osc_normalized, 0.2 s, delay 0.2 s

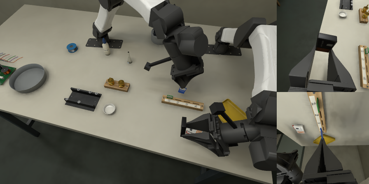R 379 106 905, 15 50 -85, -99 8 -13, 1. L 559 115 933, 6 -83 -56, -98 5 -19, 34. Camera 755 33 1420, -54 -13 -83, -15 99 -6

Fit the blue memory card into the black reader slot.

[-0.047, -0.160, 0.058, -0.307, -0.184, 0.125, 1.00, 0.000, 0.000, 0.000, 0.000, 0.000, 0.000, 0.36]
